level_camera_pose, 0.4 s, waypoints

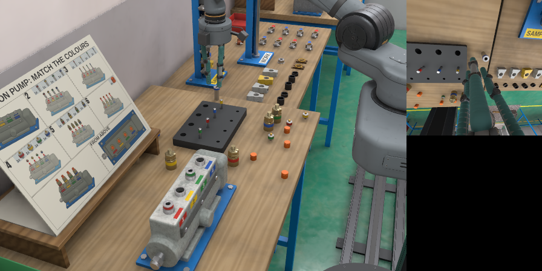R 21 657 1302, 0 100 -1, -42 1 91, 32. Base. Camera 1512, -2 56 83, 100 3 0
R505664575500600499458501591032 B500500500

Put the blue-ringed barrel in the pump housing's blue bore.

R506666585500600500460500592032
